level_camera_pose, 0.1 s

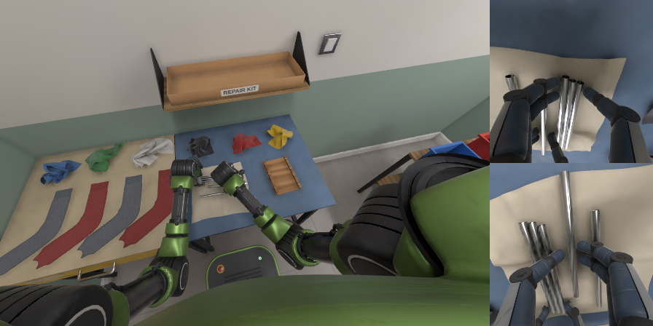R -84 805 374, 1 100 -3, 11 -3 -99, 18, tips 0 -18 145, 12 17 146, -12 17 146. L -224 804 402, 8 100 1, -17 1 98, 34, tips 0 26 145, 12 -25 147, -12 -25 147. Base. Camera 1604, 0 85 52, 100 0 0
R479701344501600497511497401018t500500500i500500500m500500500 L444701351508600501483501598034t500500500i500500500m500500500 B500500500

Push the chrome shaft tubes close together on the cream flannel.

Rt500501500i500499500 L444701351508600501483501598035
